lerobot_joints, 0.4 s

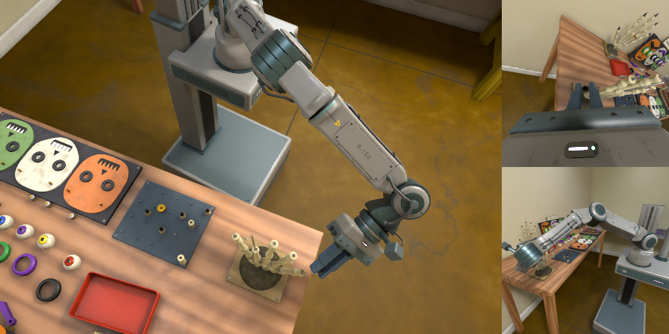R joints 51 63 42 63 -94 88 -111, 545 -514 149, -35 -75 -55, -78 -9 62, 13. Torso joints 490. Base. Camera 474 -728 871, -20 43 -88, 88 48 3
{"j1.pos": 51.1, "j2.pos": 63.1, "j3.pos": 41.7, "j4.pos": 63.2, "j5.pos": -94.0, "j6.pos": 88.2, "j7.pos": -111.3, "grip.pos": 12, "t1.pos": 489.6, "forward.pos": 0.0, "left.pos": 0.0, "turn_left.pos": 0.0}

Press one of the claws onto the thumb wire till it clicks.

{"j1.pos": 52.9, "j2.pos": 63.6, "j3.pos": 41.8, "j4.pos": 65.1, "j5.pos": -95.3, "j6.pos": 86.9, "j7.pos": -110.0, "grip.pos": 0, "t1.pos": 489.4, "forward.pos": 0.0, "left.pos": 0.0, "turn_left.pos": 0.0}
